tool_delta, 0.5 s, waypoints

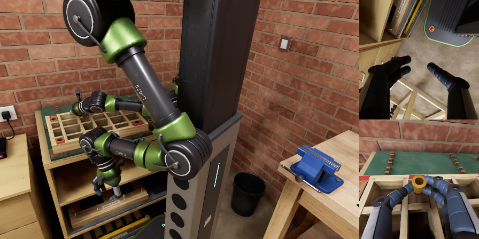R -463 571 1051, -35 49 80, 86 -16 48, 13, tips 0 -16 143, 12 17 146, -12 11 145. L -224 679 603, -18 98 10, 85 21 -49, 32, tips 0 25 145, 12 -24 146, -12 -24 146. Base. Camera 1513, 3 49 87, 100 -7 0

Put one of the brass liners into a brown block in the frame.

R494499504500500500487t500526487i500470484m500480491 L500500500t500500500i500500500m500500500 B500500500
